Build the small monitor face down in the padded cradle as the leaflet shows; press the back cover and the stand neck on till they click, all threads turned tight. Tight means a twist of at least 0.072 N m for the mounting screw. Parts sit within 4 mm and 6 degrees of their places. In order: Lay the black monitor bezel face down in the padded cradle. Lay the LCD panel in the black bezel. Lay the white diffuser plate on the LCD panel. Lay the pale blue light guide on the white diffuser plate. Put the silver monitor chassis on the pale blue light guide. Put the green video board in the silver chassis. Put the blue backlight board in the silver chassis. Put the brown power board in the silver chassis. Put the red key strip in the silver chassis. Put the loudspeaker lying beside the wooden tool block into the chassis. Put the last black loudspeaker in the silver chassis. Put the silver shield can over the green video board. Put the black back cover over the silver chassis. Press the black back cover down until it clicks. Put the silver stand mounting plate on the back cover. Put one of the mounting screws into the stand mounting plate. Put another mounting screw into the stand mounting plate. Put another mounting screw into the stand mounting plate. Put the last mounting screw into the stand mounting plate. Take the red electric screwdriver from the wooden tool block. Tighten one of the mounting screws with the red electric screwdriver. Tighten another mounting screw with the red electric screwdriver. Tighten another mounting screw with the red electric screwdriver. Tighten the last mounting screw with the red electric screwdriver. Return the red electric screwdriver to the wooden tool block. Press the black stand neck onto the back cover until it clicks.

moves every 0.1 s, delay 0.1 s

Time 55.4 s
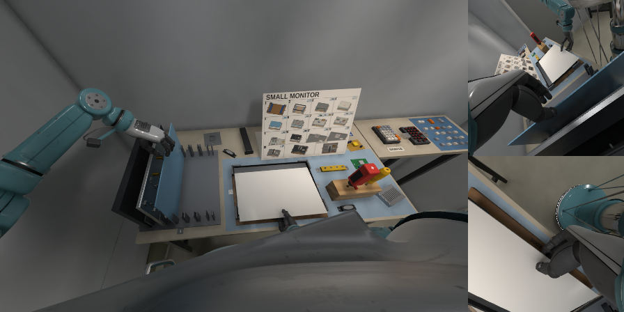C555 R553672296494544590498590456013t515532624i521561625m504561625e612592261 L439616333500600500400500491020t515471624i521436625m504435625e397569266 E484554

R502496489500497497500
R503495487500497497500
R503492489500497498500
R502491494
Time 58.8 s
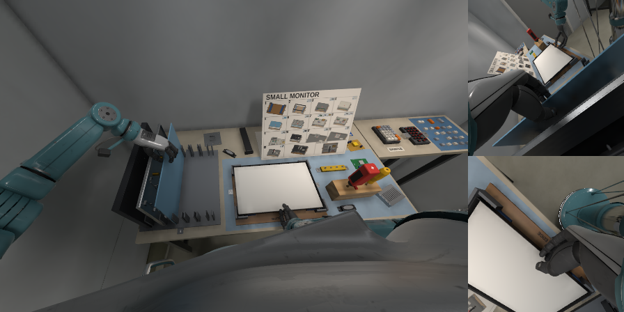C555 R553668301492544589503590456011t515533625i521560625m504559625e614589264 L439627333500600500400500491020t515471624i521436625m504435625e400573266 E484554

hold
Ri500502500 Lt500495500i500505500m500505500
hold
Li500505500
Rm500504502 Lt500496500i500506500m500505500
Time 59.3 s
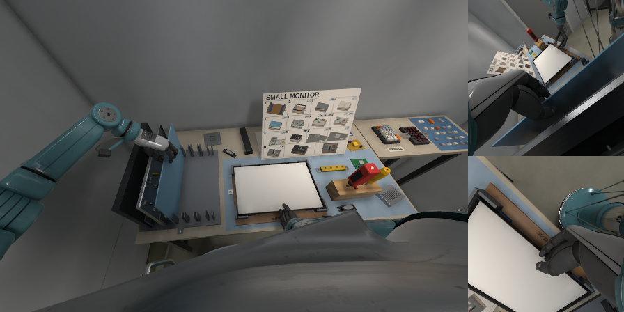C555 R553667301492544589503590456012t515533625i521560625m504560625e614589264 L439627333500600500400500491014t516468624i521439626m504439625e400573266 E484554

Lt499496500i500505500m500505500
Rm500505502 Li500506500m500505500
Lt500496500i500506500m500505500
Lt500496500m500505500
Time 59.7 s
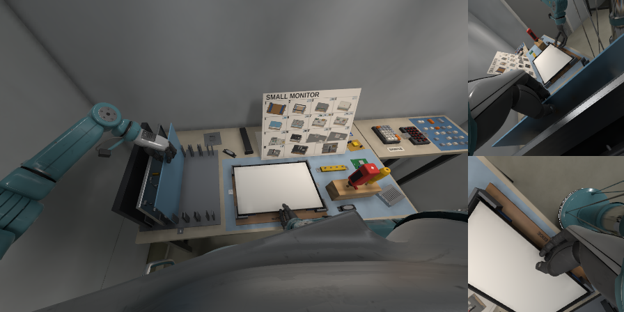C555 R553667301492544589503590456012t515533625i521560625m504560625e614589264 L439627333500600500400500491004t515463624i521445626m504444625e400573266 E484554

Rm499505502 Lt500499500i500503499m501500500
Lt502486494i499511495m501504497
Lt504472487i498519490m501508495
Lt505462479i498523487m501511494
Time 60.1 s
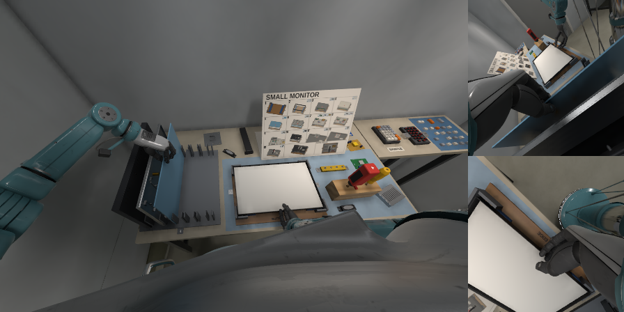C555 R553667301492544589503590456012t515533625i521560625m504560625e614589264 L439627333500600500400500491000t515463625i521449626m504447625e400573266 E484554

Lt505464480m500509495
R500497497 L500497500t505464480i497524487m500510495
R501490491i499502500m500506502 L500492500m500511495
R498481486503498501500t500495500i500505500m500509501 L500481501e494489501
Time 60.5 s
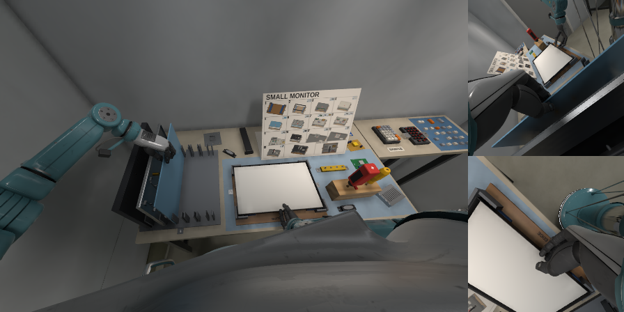C555 R553667300492544589503590456013t515533625i521561625m504562626e614589264 L439627333500600500400500491000t515461624i521449625m504448624e400573266 E484554

R493473485509495505500t500494500i500505500m501504499 L500469500
R487469489517492510500m500501498 L500458500
R481467498525487516500 L500453500
R476467505529484519500 L506452498499502497500
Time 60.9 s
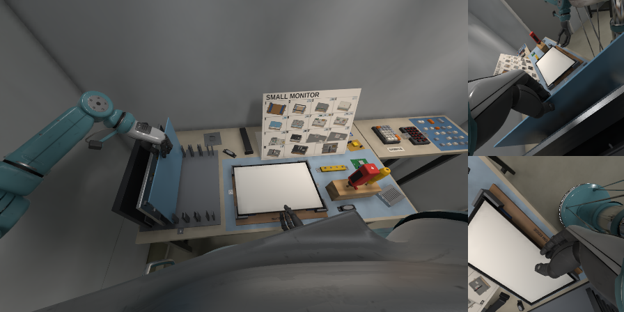C555 R550657295483532593499595468024t515528625i521566625m504568626e618586261 L439616333500600500400500491000t515461624i521449626m506448625e397568266 E484554

R473468507531483520500m500499500e503498496 L516453494498506493500
R472469507532483520500e497504500 L528454491497510489500
R471468508532482520500 L536455489497512485500
R471468508531482520500 L541455487496514483500t505465481i497525486m498512493
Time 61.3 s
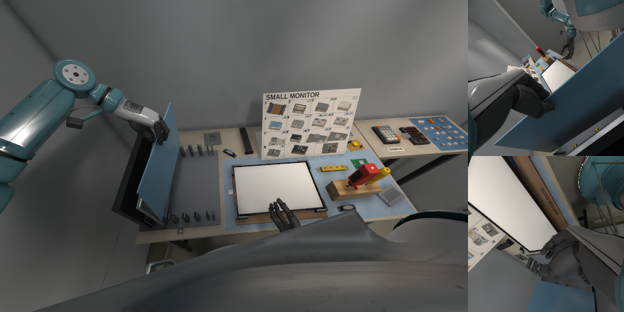C555 R539641298460482590475596507024t515527625i521566626m504567625e619584258 L445596331509600498400509498000t516460623i521449626m507448625e397563269 E484555

R471468509532482520500 L542456486496514483500
R470467510532482520500 L541456487496514483500
R469466511532482520500 L541456487496514482500e521494516
R471466511529484518500 L541456487496514482500
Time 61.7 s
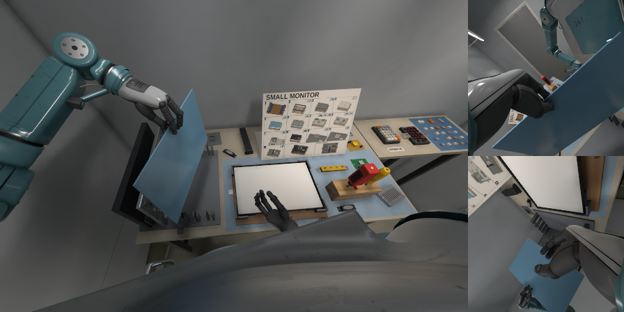C555 R526625300452434559443574536024t515527625i521566626m504566625e613590263 L464577325531594489407533517000t515460623i521449626m501448624e404561275 E484554

R473468510524486515500 L542456487496514483500
R480473508517490511500 L539459488496513484500
R488480505 L534465490497511486500
R494488502502499501500 L525474492497508489500
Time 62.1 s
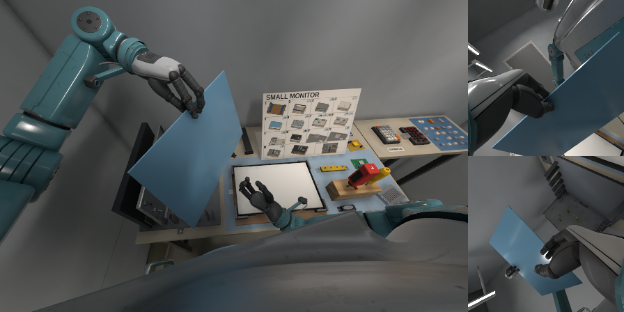C555 R515611303462410522421544544024t515527625i521566626m504566625e603596272 L481559319550583476423555532000t515460623i521449626m501448625e415558282 E484554

L516482494498505492500
L509490497499503495500
hold
hold
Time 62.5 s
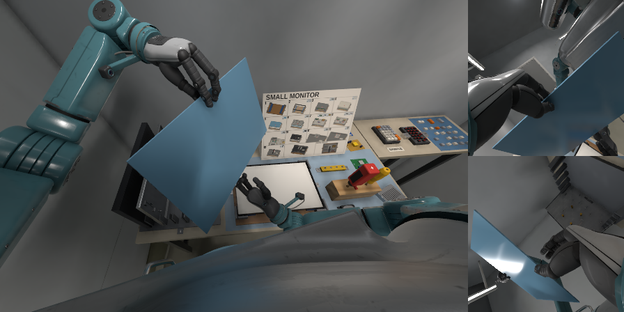C555 R514608303463409520421542544024t515527625i521566626m504566625e603595273 L490550317556576469433565537000t515460623i521449626m501448625e422558285 E484554

Lt505465482i497526486m504512493
hold
R499498501
R496494502500500501500
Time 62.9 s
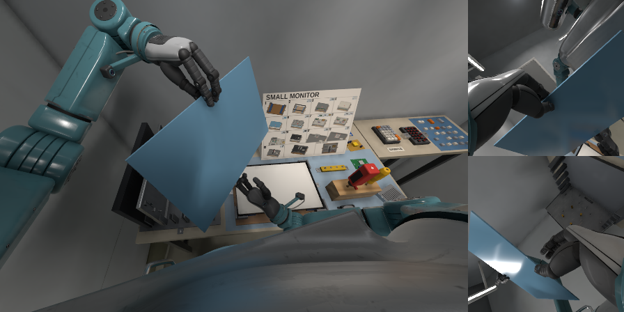C555 R514608303463409521421542544024t515527625i521566626m504566625e603595273 L490550317557576469433565537000t515460624i521448626m506447625e422558285 E484554

R493489503500499501500
R490485504499498502500
R489482505
R491481504
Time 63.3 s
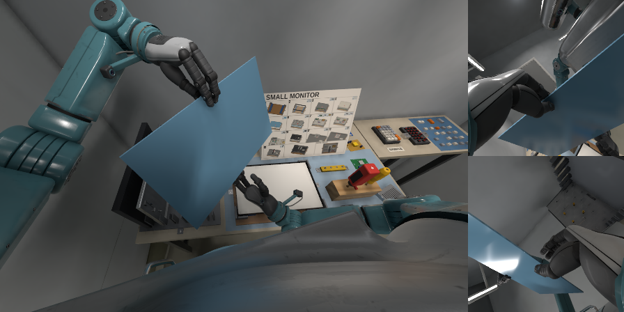C555 R511604305464409521419541542024t515527625i521566626m504566625e603595274 L490550317557576469433565537000t515460624i521449626m508447625e422558285 E484554

R494484503
R496488502
R497492502
hold
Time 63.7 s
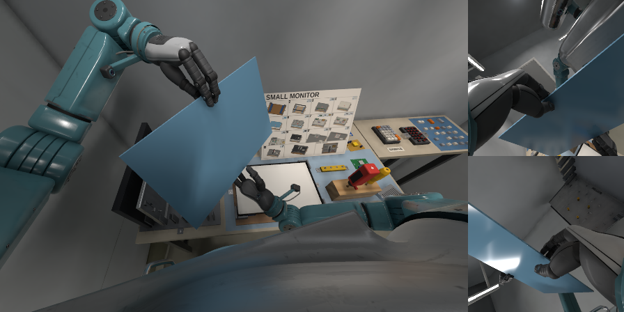C555 R508597306465409521419541542024t515527625i521566626m504566625e604594275 L490550317557576469433565537000t515460624i521449626m508447625e422558285 E484554

Lt505466481i497525486m497514491
hold
Rt500506500i500494500m500495500
hold
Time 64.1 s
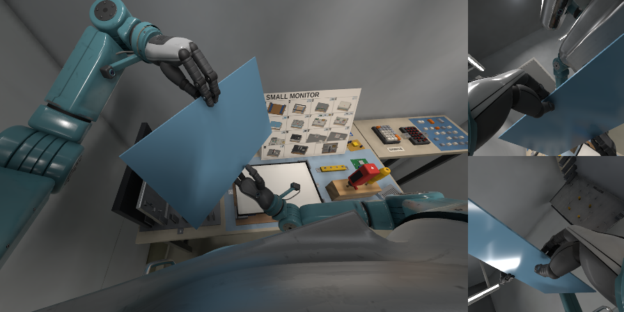C555 R508596306465409521419541542024t515527625i521566626m504566625e604594275 L490550317557576469433565537000t515460624i521449626m508447625e422558285 E484554

Rt500506500i500494500m500495500
Rt500506500i500494500m500495500
Rt500506500i500494500m500495500
Rt500506500i500494500m500495500
